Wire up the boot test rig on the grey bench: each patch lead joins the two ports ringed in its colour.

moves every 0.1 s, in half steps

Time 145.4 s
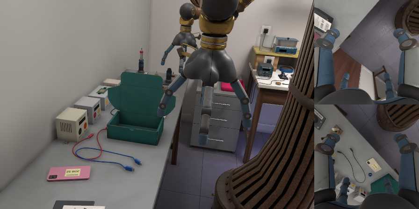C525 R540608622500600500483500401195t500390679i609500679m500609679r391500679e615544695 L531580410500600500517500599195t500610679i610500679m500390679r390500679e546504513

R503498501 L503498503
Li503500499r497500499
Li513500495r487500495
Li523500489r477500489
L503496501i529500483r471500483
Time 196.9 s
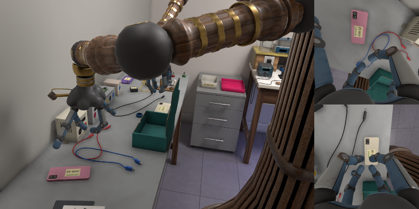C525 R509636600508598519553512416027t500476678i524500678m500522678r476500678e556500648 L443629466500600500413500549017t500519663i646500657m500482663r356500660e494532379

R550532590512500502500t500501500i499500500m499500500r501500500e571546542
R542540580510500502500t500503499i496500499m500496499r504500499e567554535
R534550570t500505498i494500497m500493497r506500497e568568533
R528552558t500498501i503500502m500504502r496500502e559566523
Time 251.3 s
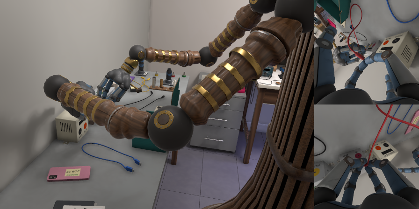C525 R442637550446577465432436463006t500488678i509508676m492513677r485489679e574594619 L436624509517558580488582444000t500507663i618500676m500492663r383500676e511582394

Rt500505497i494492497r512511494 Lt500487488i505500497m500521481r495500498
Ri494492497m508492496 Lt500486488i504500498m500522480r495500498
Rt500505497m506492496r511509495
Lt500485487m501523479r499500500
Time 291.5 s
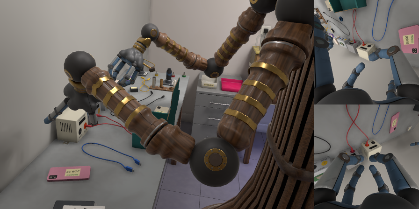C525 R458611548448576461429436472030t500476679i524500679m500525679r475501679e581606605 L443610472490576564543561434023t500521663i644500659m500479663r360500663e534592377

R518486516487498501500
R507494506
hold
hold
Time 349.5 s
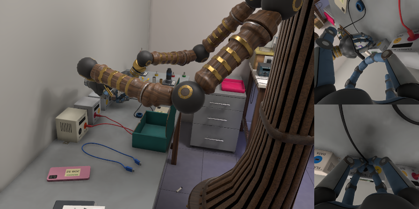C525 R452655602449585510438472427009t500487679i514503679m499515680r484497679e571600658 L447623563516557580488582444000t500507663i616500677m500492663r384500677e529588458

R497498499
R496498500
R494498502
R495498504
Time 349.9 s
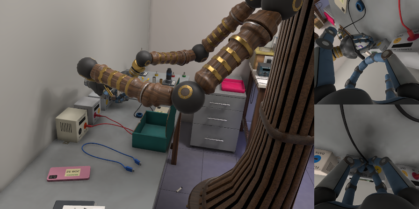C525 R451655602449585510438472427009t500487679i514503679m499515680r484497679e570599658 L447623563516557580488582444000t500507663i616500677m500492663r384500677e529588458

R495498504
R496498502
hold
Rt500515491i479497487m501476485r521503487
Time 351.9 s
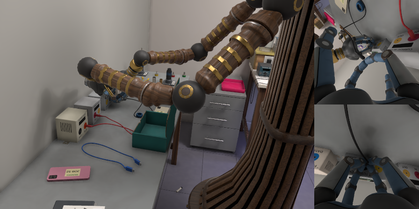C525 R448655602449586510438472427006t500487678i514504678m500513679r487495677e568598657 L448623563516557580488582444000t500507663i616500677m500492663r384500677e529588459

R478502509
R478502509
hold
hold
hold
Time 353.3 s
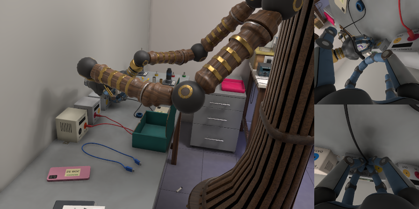C525 R448655602449585511438472427007t500487678i514503678m499513679r486494678e568598657 L447623563516557580488582444000t500507663i616500677m500492663r384500677e529588458

R502498504i501500500m500501500r499500500
R501500502t500499499i501500499m500501499r499500499
R503500501t500499499i501500499m500501499r499500499
Rt500498499i501500499m500502499r497501499
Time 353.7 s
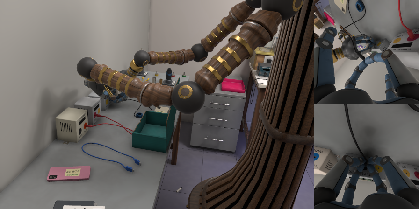C525 R449655602449585511438472427013t500484679i517504679m499516679r485494678e569599657 L447623562516557580488582444000t500507663i616500677m500492663r384500677e529588458

Rt500492500i508498500m500509499r490503500
R505498502i508497500m501510499r487505501
R507492501i506497500m501507500r485506502
R504484500i502498501r484507504
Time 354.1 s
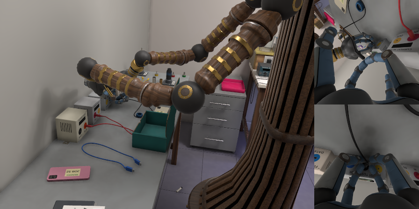C525 R450654602449585511438472427029t500476679i524501678m500524678r481495675e569599657 L447623563516557580488582444000t500507663i616500677m500492663r384500677e529588458

R503468501497504499500m500500501r485507505e487488505
R502452504495510498500r486508505e483484505
R501438502490516496500r490506504e477484501
R501428502484522494500r492505504e472484496
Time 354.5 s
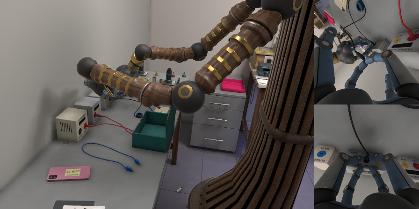C525 R450645603451586511432469433029t500476679i524500679m500525679r468503679e567597658 L447623563516557580488582444000t500507663i616500677m500492663r384500677e529588458

R501440502487518495500r501500501
R501460502492512497500r509497499
R502478499r510496498
R502490499499502498500r508497498
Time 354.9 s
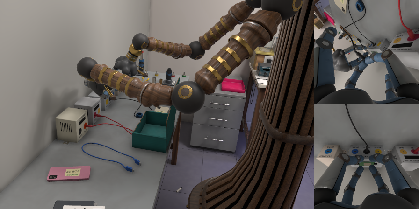C525 R450636603454588509425467443029t500476679i524500679m500525679r472502680e564595658 L447623563516557580488582444000t500507663i616500677m500492663r384500677e529588458

R503496501500502500500
hold
hold
hold
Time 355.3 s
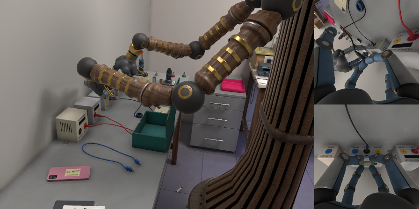C525 R450635603454589509424467443029t500476679i524500679m500525679r476500679e564595658 L447623563516557580488582444000t500507663i616500677m500492663r384500677e529588458

R501510502
R501526502
R501542502
R501552502499500503500
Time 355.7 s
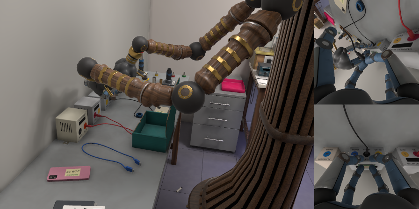C525 R450641603455589509424467443029t500476679i524500679m500525679r476500679e565597656 L447623563516557580488582444000t500507663i616500677m500492663r384500677e529588458

R501556502
R502554504501500502500e510510494
R503540501e505504496
R503526501
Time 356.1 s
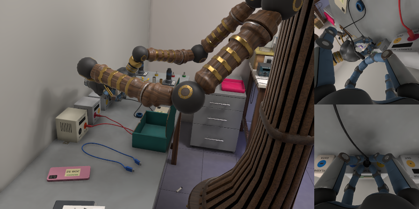C525 R450652603453588510425466443027t500476679i524500679m501523678r477499678e569600655 L448623563516557580488582444000t500507663i616500677m500492663r384500677e529588458

R499520503500500500500r498501501
R499512503
R499504503m498503501r497502502
hold
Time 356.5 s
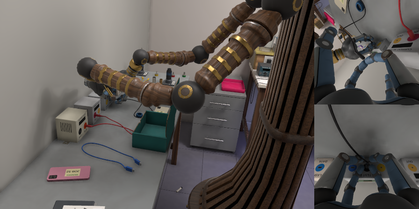C525 R450655603453588510425466443027t500476679i524500679m501522678r478499678e570601654 L447623563516557580488582444000t500507663i616500677m500492663r384500677e529588458

Rr496502502
Rm498504501
Rr496503501
Rt500503500i496500500m498499501r502502501
Rt500505500i494500500m499497501r504501500
Rr505501500
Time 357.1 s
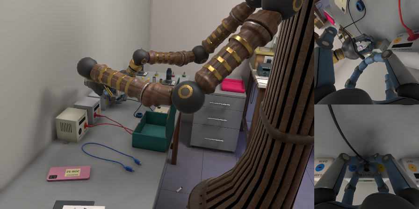C525 R450655603453588510425466443024t500478679i521500679m501522679r479499679e570601654 L447623563516557580488582444000t500507663i616500677m500492663r384500677e529588458

Rt500505500i494500499m499500500r506501499
R501498502t500505500i494500499r505500500
Rt500505500i494500500r505500500 Lt500487487m499517485
Rt500505500i499500500r500500499
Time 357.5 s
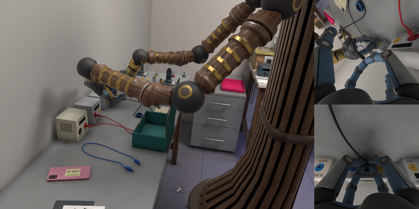C525 R449655603453588510425466443016t500484679i516500680m501520678r483500680e569600654 L447623563516557580488582444000t500507663i616500677m500492663r384500677e529588458

Rt500505500i500500499r499500499
Rt500505500
Rt500502499i496500498m499499500r503500499
Rt500513491i477500488m499481490r521500489
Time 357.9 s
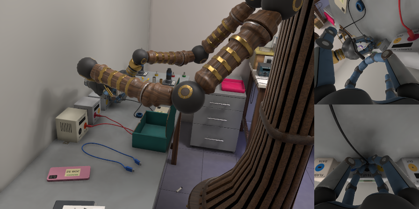C525 R449655603453588510425466443013t500488680i517501679m501521679r483500679e569600654 L447623563516557580488582444000t500507663i616500677m500492663r384500677e529588458

Rt500524482i462499474m499466477r536500475
Rt500526481i461499471m499464474r537500473
Rt500527480i459499467m498462471r539501469
Rt500528479i458499465m498461469r540501467
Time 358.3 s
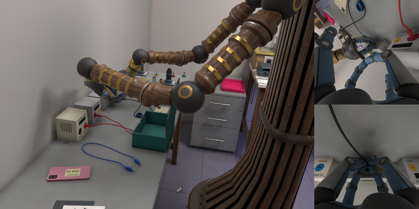C525 R449655603453588510425466443008t500490677i513501678m502517677r487499677e569600654 L447623563516557580488582444000t500507663i616500677m500492663r384500677e529588458

hold
Rr539501468
hold
R496500502
R493500503
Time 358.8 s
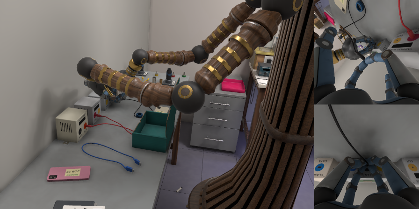C525 R449655603453588510425466443007t500490677i513500678m502517677r487499677e569600654 L447623563516557580488582444000t500507663i616500677m500492663r384500677e529588458

R489500505
R487500505
R484500504
R483502505
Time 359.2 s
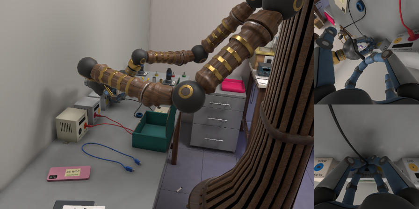C525 R448655603453588509425466443007t500489678i513499678m503515676r488498677e568600654 L448623563516557580488582444000t500507663i616500677m500492663r384500677e529588459

R482502508
R482502508
hold
hold
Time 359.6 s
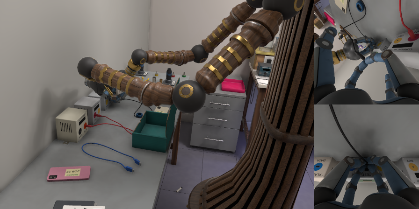C525 R448655603453588509426466443006t500488678i513498678m504514676r488497677e568600654 L448623563516557580488582444000t500507663i616500677m500492663r384500677e529587459

hold
hold
R490502506
R493500505
R497500503
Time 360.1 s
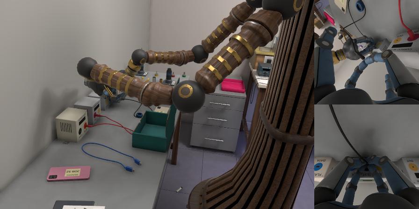C525 R448655603453588509426466443006t500488678i513498678m503514676r488497677e568600654 L447623563516558580488582444000t500507663i616500677m500492663r384500677e529587459

R499500503
hold
hold
Rt500529479i459502466m497465472r538503469
Rt500518486i471502478m497475482r526503480
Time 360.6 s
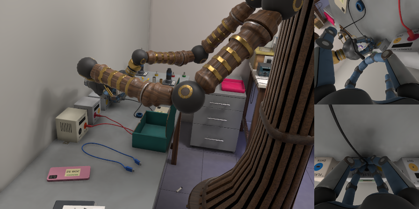C525 R448655603453587510426466443007t500489678i513499678m503515676r488497677e569600654 L447623563516558580488582444000t500507663i616500677m500492663r384500677e529588458

Rt500500496i494502494m497495496r504503495
Rt500488500i510501500m497508502r490503501
Rt500487502i511502501m496510503r488503503
R499498503t500488503i512502502m496512504r486504504
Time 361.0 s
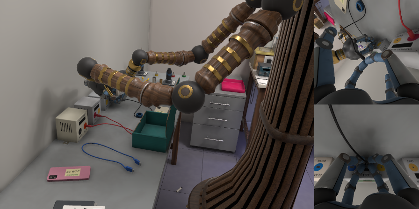C525 R448655603452587510425466443020t500477678i522500678m503517676r484497676e569600654 L447623563516557580488582444000t500507663i616500677m500492663r384500677e529588458

Rt500495502i506501502m495513504r486505504
Rt500500501i501500500m495513504r486505504
Rt500502500i499500500m495514504r486506505
Rm495514505r485506505
Rm495515505r485506505
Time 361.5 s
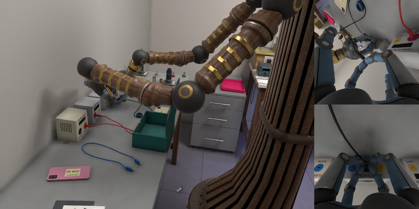C525 R449656603453588510425466443025t500475679i525500679m501520677r480498676e569601654 L448623563516557580488582444000t500507663i616500677m500492663r384500677e529588458

Rm494515505r484506505
Rm494516506r484507506
Rm494516506r484507506
R490494506m494517506r483507506
R492484506
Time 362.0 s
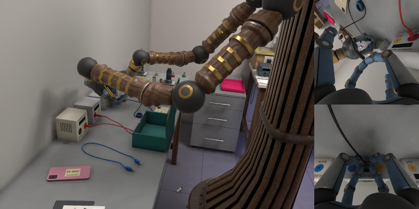C525 R449656603453588510425466443027t500476679i525500679m501522678r478499678e569601654 L448623563516557580488582444000t500507663i616500677m500492663r384500677e529588459

R494466507m494517505r484507505
R496434506t500500499r485508505e475476517
R496410506
R497420503m494510503r490507503
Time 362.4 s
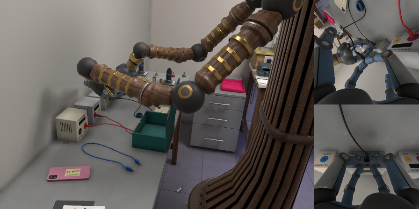C525 R449643603452587510425466443038t500476678i525500679m497533682r467503682e567598657 L447623563516557580488582444000t500507663i616500677m500492663r384500677e529588458

R500442500m499499500r501501500
R504468498t500500501m504489497r510495497
Rm505488496r512494496
Rm503491497
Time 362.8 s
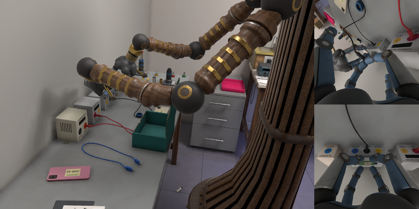C525 R449636603453588510425466443033t500476679i525500679m499529680r471502681e564596657 L447623563516557580488582444000t500507663i616500677m500492663r384500677e529588458

hold
R503502501
R503512501
R503524501r501500500
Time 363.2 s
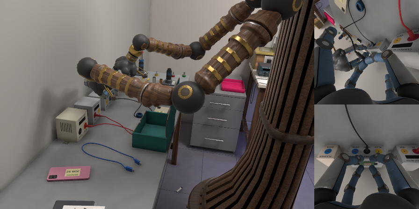C525 R449637603453588510425466443029t500476679i525500679m500525679r475500679e565596657 L447623563516557580488582444000t500507663i616500677m500492663r384500677e529588458

R501540502501500502500
R503552501e512512493
R502556499499500503500e512512493
R502548499499500503500
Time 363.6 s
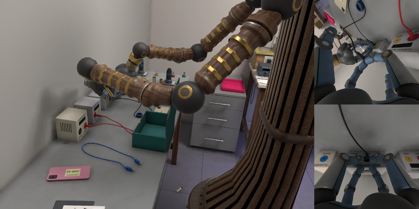C525 R449648603452587510425466443028t500476679i525500679m500523678r477500679e568599656 L447623563516557580488582444000t500507663i616500677m500492663r384500677e529588458

R503536501
R501524502
R499518503500500500500m500502501
R497514503r497501500
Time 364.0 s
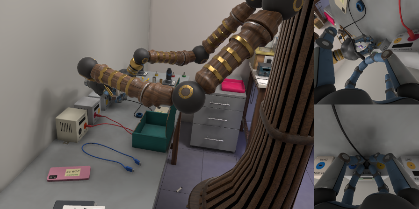C525 R450654603451587510426465443027t500476679i525500679m501522678r478499678e570601654 L448623563516557580488582444000t500507663i616500677m500492663r384500677e529588458

Rm499503502r497502501
Rr496502501
Rt500500499m498504502
Rm497504501r495503502
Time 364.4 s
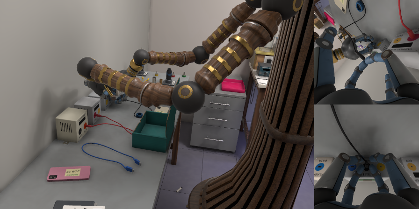C525 R449655603451587510426465443027t500476679i525500679m501523679r478499678e570601654 L447623563516557580488582444000t500507663i616500677m500492663r384500677e529588458

Rt500504500i497500500m498498501r500502502
Ri495500500m499496500r502501501
Rt500504500m499495500r503501501
Rt500505500i495500500m499494500r505501500
